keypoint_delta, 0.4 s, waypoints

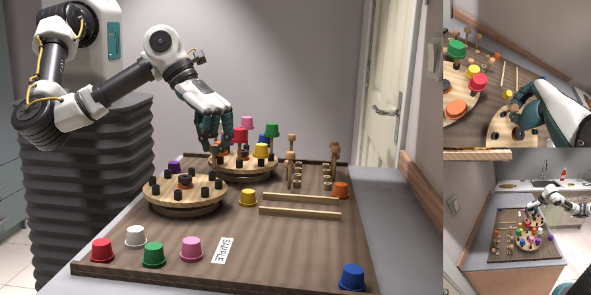R -15 231 857, 2 100 0, 85 -1 -52, 12, tips 15 32 124, 24 60 126, 6 59 125, -10 43 56, -22 42 51. Base. Camera 350, 0 26 96, 100 0 0

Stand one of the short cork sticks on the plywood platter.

R497506502510500494490500506t502512496i498492497m500496499r500500500l501500501 B500500500
